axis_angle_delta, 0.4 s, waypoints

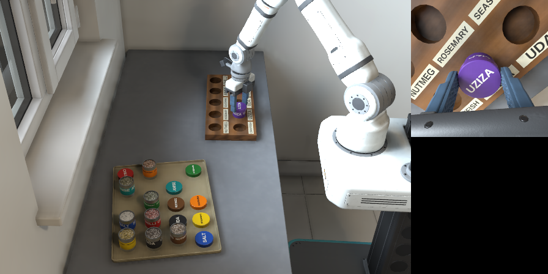R 430 -321 68, 0 0 -100, -65 -76 0, 52. Base. Camera 449 1318 1196, 5 -79 -62, -100 -7 0

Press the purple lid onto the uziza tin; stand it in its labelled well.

position: -0.1 0.0 -0.1; gripper: 6.6
base: 0.0 0.0 0.0
